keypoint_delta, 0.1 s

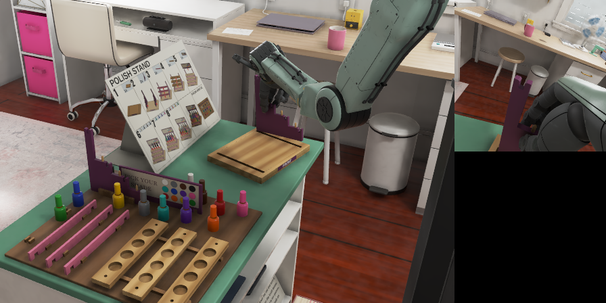R 143 682 1540, -15 97 20, 64 -6 77, 4, tips 19 45 148, 30 68 150, 8 68 150, -14 51 67. Base. Camera 803, 1 48 88, 100 -2 0

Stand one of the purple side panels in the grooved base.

R500506500503500504497500497t501515495i499493497m500493497r500500500 B500500500
